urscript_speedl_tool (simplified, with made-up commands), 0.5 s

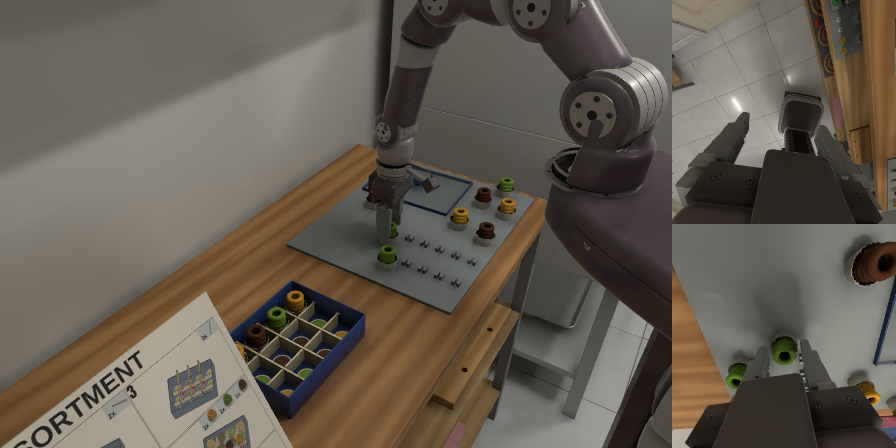R 113 676 988, 0 100 0, 48 0 88, 46. L 202 459 178, 0 100 0, -40 0 91, 94. Base. Camera 727, 0 56 83, 100 0 0

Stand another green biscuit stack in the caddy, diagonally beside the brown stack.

right: speedl(in_tool([0.000, 0.001, 0.002, 0.00, -0.01, 0.00]), a=5)
right: rq_move(185)
left: speedl(in_tool([0.000, 0.000, 0.000, 0.00, 0.00, 0.00]), a=5)
left: rq_move(0)
set_base([0.000, 0.000, 0.000])
